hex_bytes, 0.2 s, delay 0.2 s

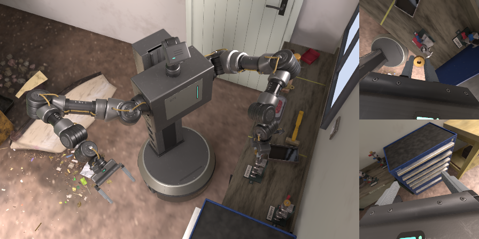R -278 1227 463, 64 53 -56, -69 6 -72, 110. L 312 1320 673, 1 100 0, 11 0 -99, 27. Base. Camera 1560, -3 84 54, 100 4 0

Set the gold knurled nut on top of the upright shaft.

80080080080080080000086485182F7FB7ED7FFCDA800800800
